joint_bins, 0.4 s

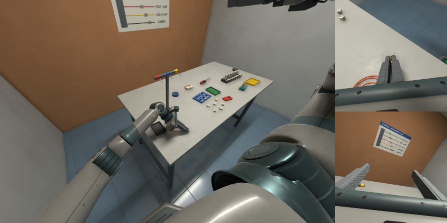R joints 26 87 48 136 -108 91 31, 409 -514 639, 98 -20 -7, -17 -95 25, 128. L joints 54 -19 -66 60 -101 73 -57, 449 -389 17, -38 -59 -71, -84 54 0, 6. Torso joints 678. Camera 125 -47 608, 63 -38 -68, -52 -86 0

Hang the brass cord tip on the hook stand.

128 128 128 128 128 128 128 255 138 140 134 164 124 129 168 0 128
